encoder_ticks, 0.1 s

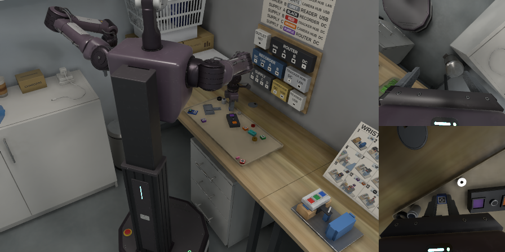R joints 77 17 -117 42 -59 13 8, 602 -218 772, 0 0 -100, -91 -41 0, 23. L joints -29 115 11 109 -64 14 121, 411 423 974, 0 0 -100, 0 100 0, 110. Torso joints 768. Base. Camera -963 -500 1864, 74 26 -62, 33 -95 -1
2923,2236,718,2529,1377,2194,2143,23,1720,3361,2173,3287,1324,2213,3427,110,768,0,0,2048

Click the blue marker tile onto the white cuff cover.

2940,2261,727,2571,1366,2181,2150,0,1721,3360,2172,3288,1323,2212,3427,110,768,0,0,2048
